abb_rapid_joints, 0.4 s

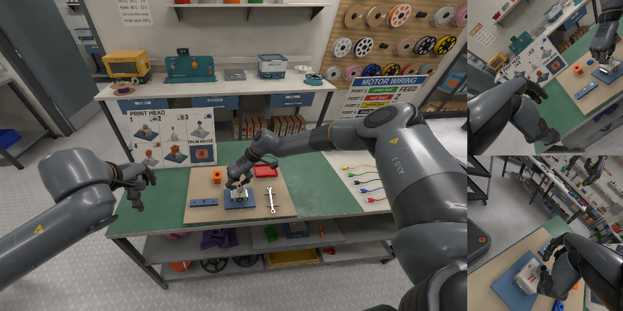R joints 86 53 -122 73 -13 47 74, 576 -139 103, 0 -1 -100, -8 100 -1, 9, tips 17 28 107, 25 63 109, 6 43 70, -13 41 64. L joints 26 63 -30 142 42 -87 57, 482 157 263, 0 0 -100, -99 15 0, 69, tips 17 -4 124, 27 -89 125, 6 -90 125, -13 -40 66. Torso joints 758. Camera 132 -20 669, 73 -17 -66, -22 -98 0
T_ROB_R: MoveAbsJ [86.3,53.3,-121.9,73.2,-13.0,46.9,73.9], vmax, fine, tool0;
T_ROB_R: g_MoveTo 8.6;
T_ROB_R: Set_thumb [16.9,28.2,107.4];
T_ROB_R: Set_index [25.4,63.4,109.3];
T_ROB_R: Set_middle [5.6,43.3,70.5];
T_ROB_R: Set_ring [-13.2,40.8,63.8];
T_ROB_L: MoveAbsJ [26.2,63.0,-29.8,142.4,41.8,-86.8,57.4], vmax, fine, tool0;
T_ROB_L: g_MoveTo 68.6;
T_ROB_L: Set_thumb [17.2,-4.3,123.8];
T_ROB_L: Set_index [27.4,-89.0,124.9];
T_ROB_L: Set_middle [5.6,-89.6,125.0];
T_ROB_L: Set_ring [-13.1,-39.9,66.5];
Set_torso [757.7];

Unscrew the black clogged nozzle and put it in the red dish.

T_ROB_R: MoveAbsJ [95.8,61.2,-133.4,98.6,-7.9,1.5,111.0], vmax, fine, tool0;
T_ROB_R: g_MoveTo 8.3;
T_ROB_R: Set_thumb [17.0,28.2,107.3];
T_ROB_R: Set_index [25.6,63.7,109.3];
T_ROB_R: Set_middle [5.6,43.4,73.9];
T_ROB_R: Set_ring [-13.2,40.7,66.4];
T_ROB_L: MoveAbsJ [26.1,63.1,-29.7,142.3,41.8,-86.7,57.3], vmax, fine, tool0;
T_ROB_L: g_MoveTo 68.5;
T_ROB_L: Set_thumb [17.2,-3.5,123.8];
T_ROB_L: Set_index [27.7,-88.8,124.9];
T_ROB_L: Set_middle [5.6,-89.9,125.0];
T_ROB_L: Set_ring [-13.2,-40.3,66.2];
